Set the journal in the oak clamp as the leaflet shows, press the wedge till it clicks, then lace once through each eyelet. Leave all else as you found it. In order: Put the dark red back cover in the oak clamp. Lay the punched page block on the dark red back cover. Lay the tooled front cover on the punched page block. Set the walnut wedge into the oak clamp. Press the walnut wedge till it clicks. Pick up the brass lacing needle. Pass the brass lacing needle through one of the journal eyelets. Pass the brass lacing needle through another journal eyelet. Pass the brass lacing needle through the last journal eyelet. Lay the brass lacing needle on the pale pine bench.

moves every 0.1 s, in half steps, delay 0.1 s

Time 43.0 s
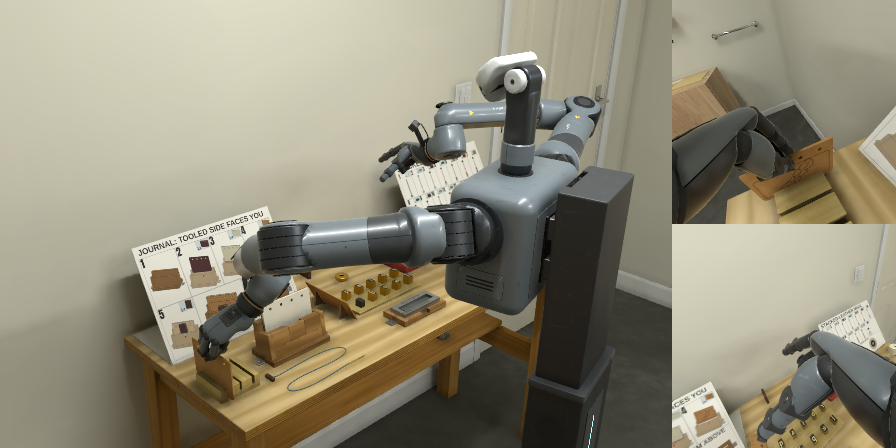C523 R534666724425566509510498600071t517487622i529605624m506543575r487540567e653627716 L433736618474593526573501568001t517463624i524446625m506446625r487460566e480642552

Lt502485495i499507497m500503497r500500498
Lt502479492i499510496m500506495r500500497
L500488500t502479492i499511496m500508496
L500468500i499511495r500500497
L500440500i499512495r500500497e505462484
L500414500
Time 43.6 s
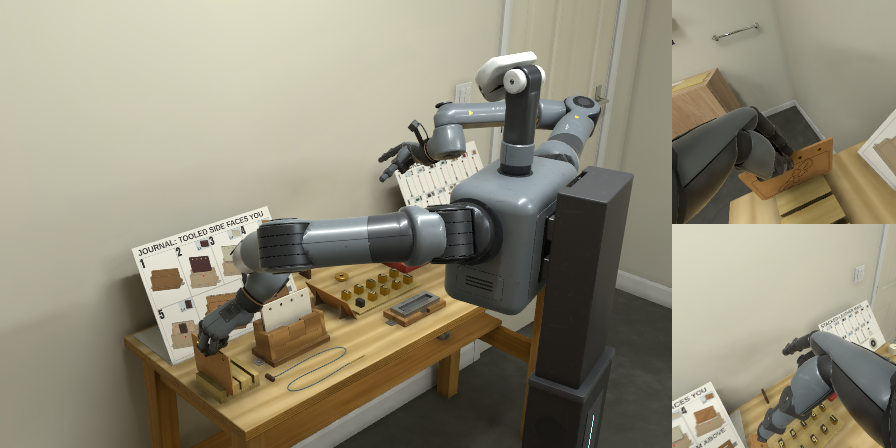C523 R534666724425566509510498600071t517487622i529605624m506543575r487540567e653627716 L433732618474593526573501568000t516461623i524446625m506446624r487460563e480640551

L508410504499508498500r500500497
L518426511501520497500
L526454515501528497500
L531482518499534496500r500499498
L534496521499538496500
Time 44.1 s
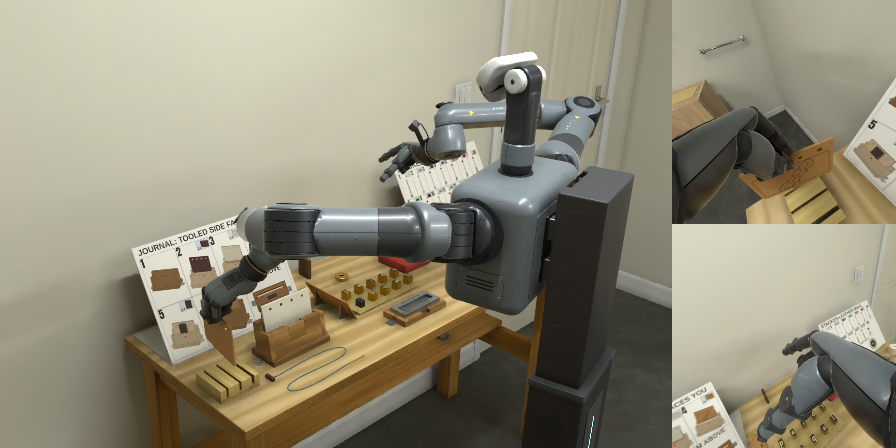C523 R534666724425566509510498600071t517487622i529605624m506543575r487540567e653627716 L438713620480593530583500556000t516461623i524447625m506446624r487460559e483630543

L536500520501538496500
L535500518501538496500r500499499
L535498518501538496500
L534498521501538496500
L534500521501538496500
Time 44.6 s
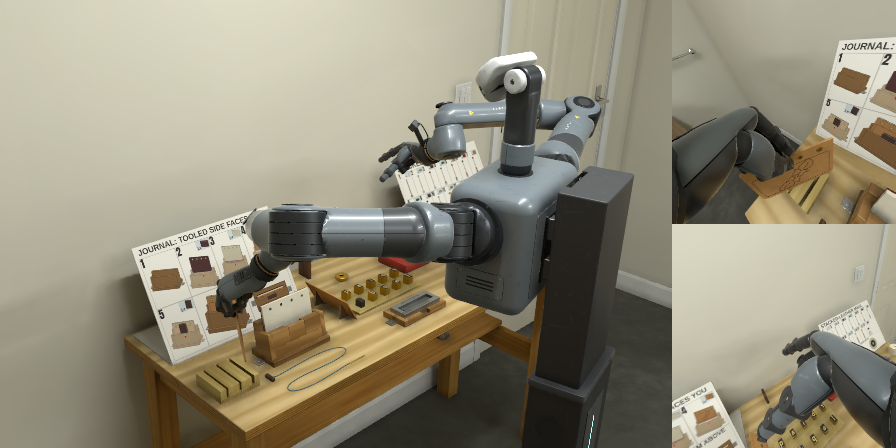C523 R534666724425566509510498600071t517487622i529605624m506543575r487540567e653627716 L448713626496594534597496522000t516461623i524447625m506446624r487458557e486628537

L534500521499538498500
L534498523499538498500
L535498525501538496500
L532498528501536496500e501492502
L530498537501538496500
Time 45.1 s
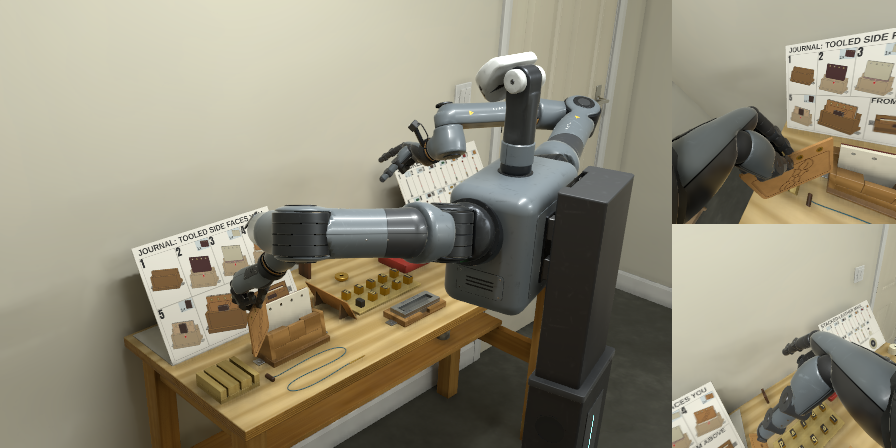C523 R534666724425566509510498600071t517487622i529605624m506543575r487540567e653627716 L458713632511594532599493486000t516461623i524447625m506446624r487458557e488627534

L529498545501538496500
L527498552501538496500
L526498561501538497500
L523498572501538497500
L521498586501538496500
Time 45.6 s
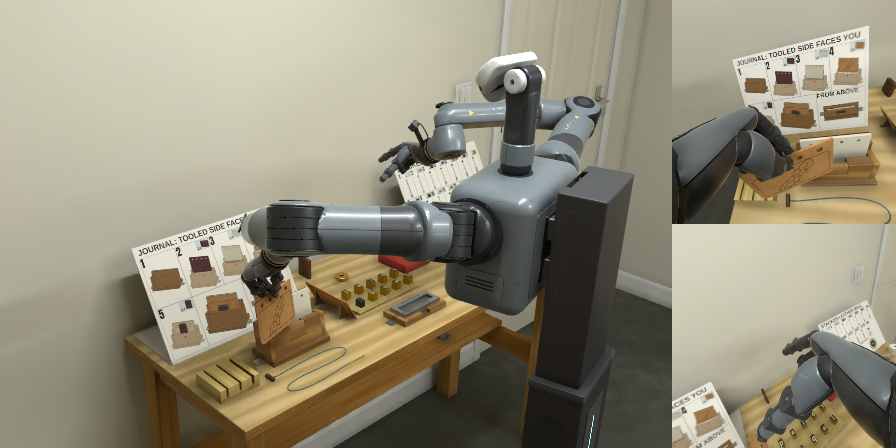C523 R534666724425566509510498599071t517487622i529605624m506543575r487540567e653627716 L466713646525593526587490452000t516461623i524447625m506446624r487458557e485627540

L518498591501536496500
L517498587501534497500
L513498569499528498500
L509498548499518498500
L506500525502510499500
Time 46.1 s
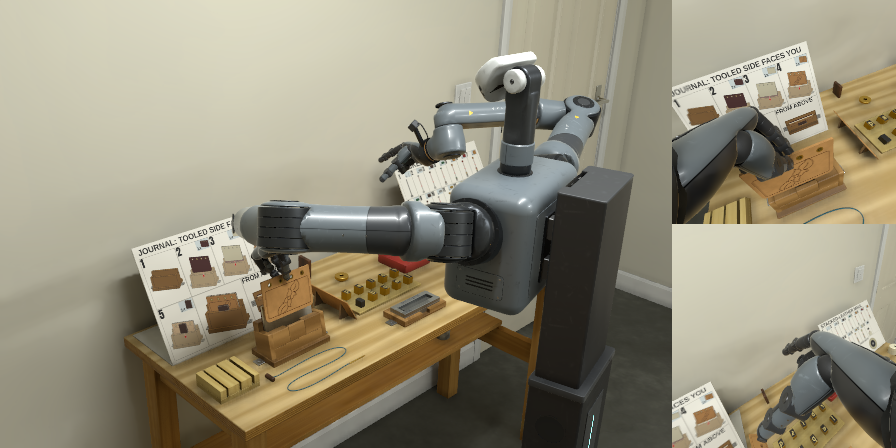C523 R534666724425566509510498599071t517487622i529605624m506543575r487540567e653627716 L471712667534593516568487428000t516461623i524447625m506446624r487458557e479634557

L503500510
hold
hold
Lt504480492r500499499
hold
hold
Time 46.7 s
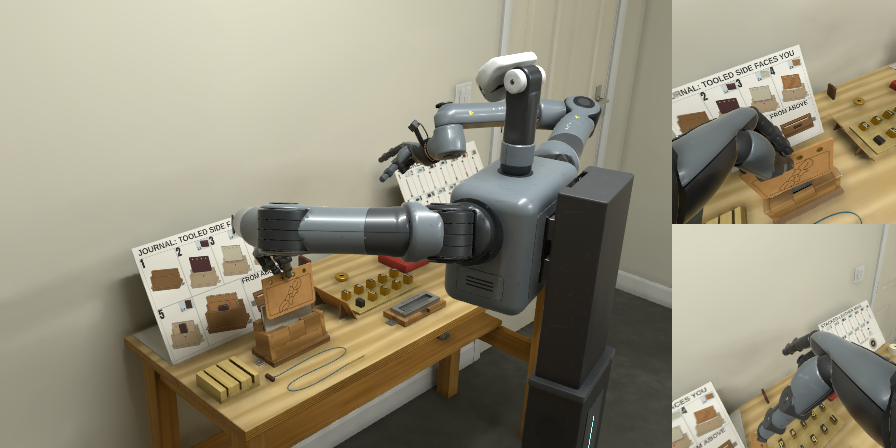C523 R534666724425566509510498600071t517487622i529605624m506543575r487540567e653627716 L472712669535592516566488426000t516461623i524447625m506446624r486458557e479636560

L493508504503496501500
L486518509503494501500e498502515
L490526507503496501500
L495528504503496501500
L499530498
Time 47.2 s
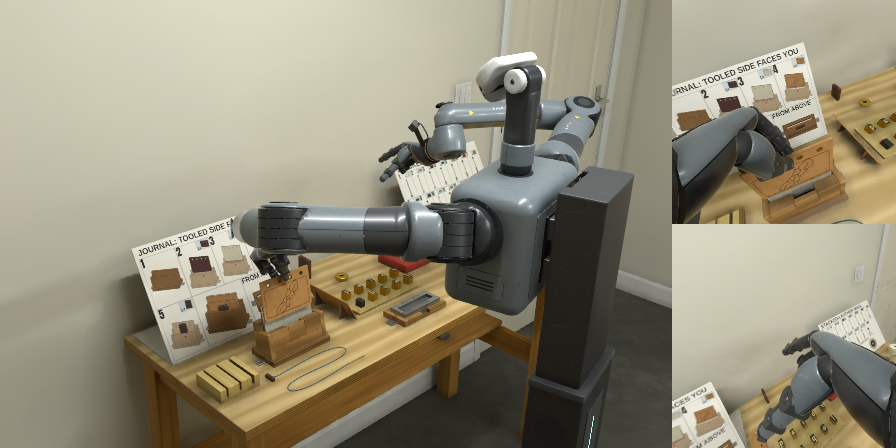C523 R534666724425566509510498600071t517487622i529605624m506543575r487540567e653627716 L470716671534592519569489428000t516461623i524447625m506446624r486457556e479637562

L503526497
L505526494
L505526494
L503524497
L503522497497500499500i499512495m500507497
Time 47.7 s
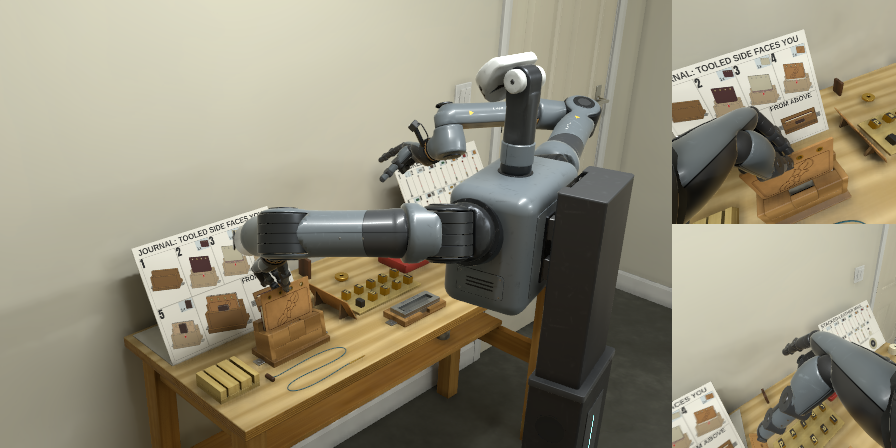C523 R534666724425566509510498600071t517487622i529605624m506543575r487540567e653627716 L471723670533592519569490429000t516461623i524447625m506446624r486457556e478640563

hold
L501504497500500500500
hold
hold
Lt503485495i499509497m500505498
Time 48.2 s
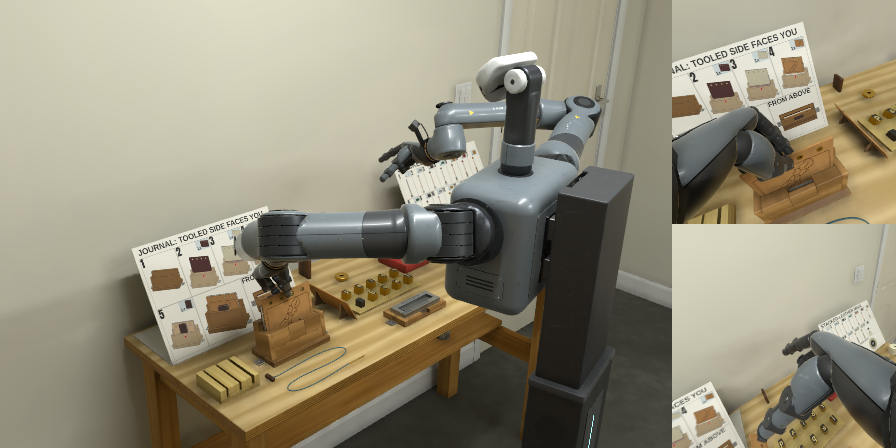C523 R534666724425566509510498600071t517487622i529605624m506543575r487540567e653627716 L471726670534592519569489429000t516461623i524447625m506446624r486457556e478641563

Lt501495498i500503499m500502499
Lt500501500i500499500m500499500
Lt500501500m500498500
Lt500501500i500498500m500497500
Lt500501500i500497500
Lt500505500i501493500m500493501r500501502
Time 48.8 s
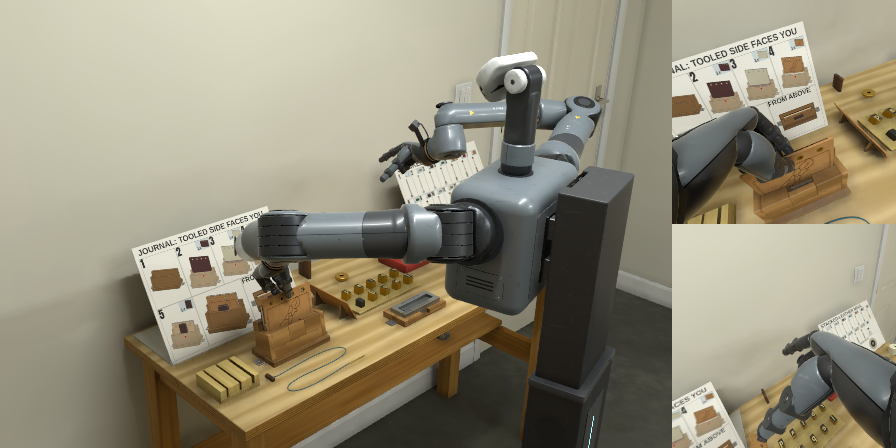C523 R534666724425566509510498600071t517487622i529605624m506543575r487540567e653627716 L471726669534592519569489429002t516464624i524445625m506445623r486457556e478641563

Lt500507499i501492499m500490501r500501505
Lt500505500i501494500m500489502r500501505
Lt500502500m500491501r500501505
Lm500494501r500501505
Lm500499501r500501505
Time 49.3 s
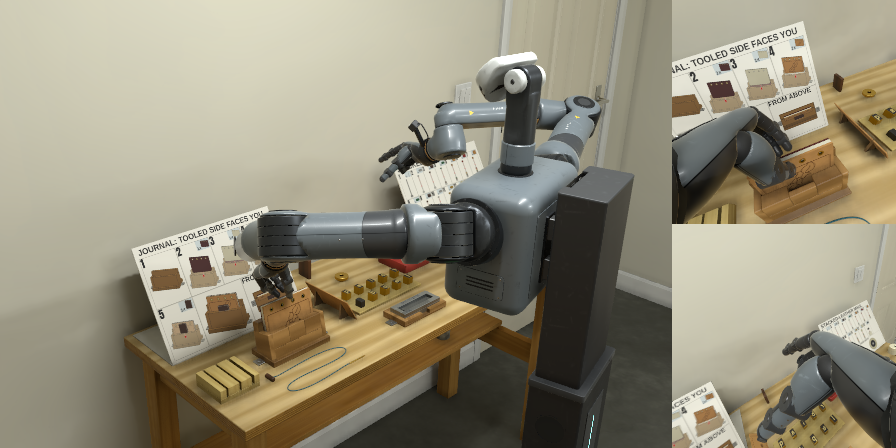C523 R534666724425566509510498600071t517487622i529605624m506543575r487540567e653627716 L471726669534592519569489429019t516470624i525436625m506433625r487459562e478641563

Li500501500m500503500
Lm500505500
hold
hold
R499502498496500501500
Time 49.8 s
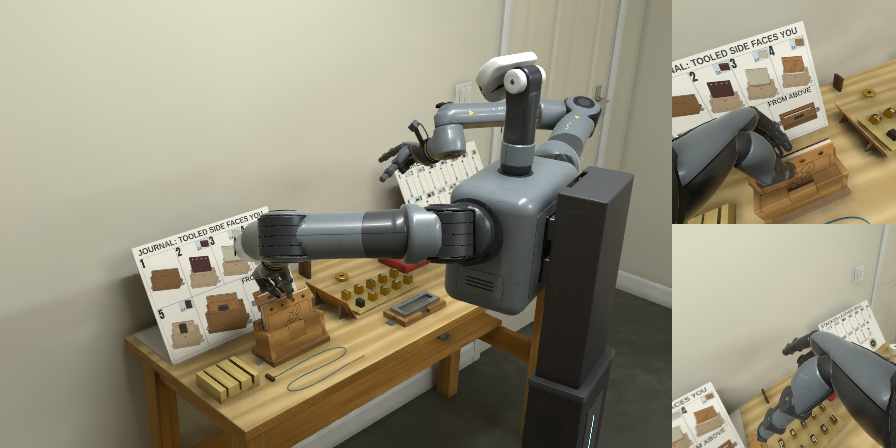C523 R534666724425566509510498600071t517487622i529605624m506543575r487540567e653627716 L471726669534592519569489429016t516470624i525437625m506436625r487459566e478642563

R496506493489500506500
R492510488480498510500
R488514481467498517500
R481516474455500523500
R475514468444500528500
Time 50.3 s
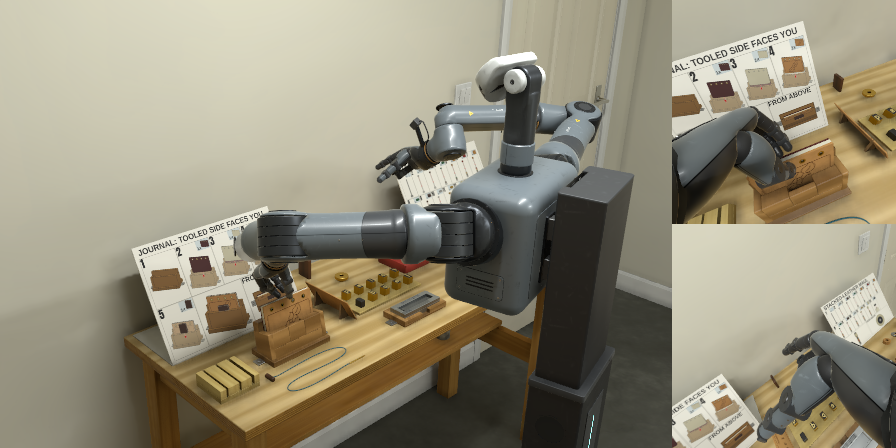C523 R531668720419558496509518598071t517487622i529605624m506543575r487540567e654630716 L471726669534592519569489429016t516470624i525437625m506437625r487459566e478642563

R471508461433500534500e509544501
R468498460423504541500e513554500
R465484463410508547500e508562499
R464468472401510552500e510568497
R465454488392514557500e506576494
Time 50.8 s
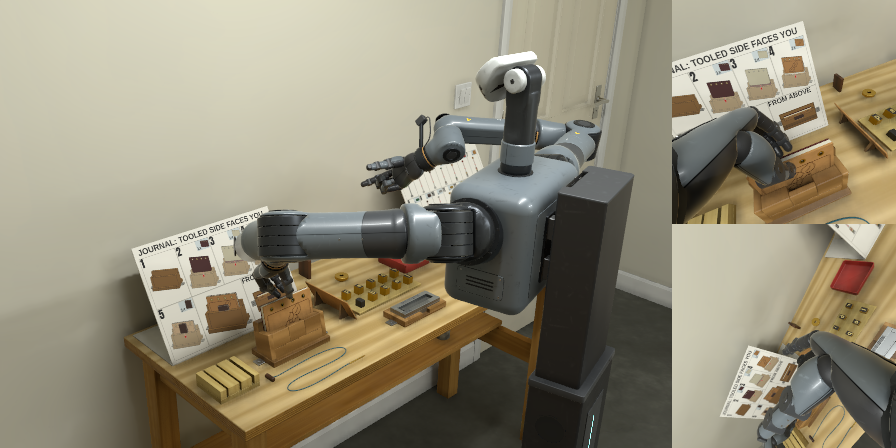C523 R522666710404511475493579562071t517487622i529605624m506543575r487540567e656642716 L471727669534592519569489429016t516470624i525437625m506437625r487459566e478641563

R469444510383518562500e503578491
R478444536376524564500e502582487 L500500500
R487450565371528564500e493584483
R495468592367532565500e488588481
R506500613365536564500e482588476
